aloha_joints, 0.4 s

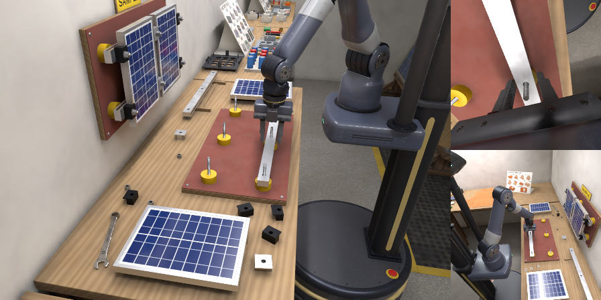R joints -44 38 101 0 41 -45, 345 278 53, 0 -1 -100, -100 0 0, 42. Torso joints 533. Base. Camera 288 1271 604, 17 -84 -52, -98 -20 1
[-0.775, 0.669, 1.767, -0.008, 0.707, -0.793, 0.38, 0.533, 0.000, 0.000, 0.000]

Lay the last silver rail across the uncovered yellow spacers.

[-0.750, 0.624, 1.765, -0.007, 0.755, -0.818, 0.39, 0.533, 0.000, 0.000, 0.000]
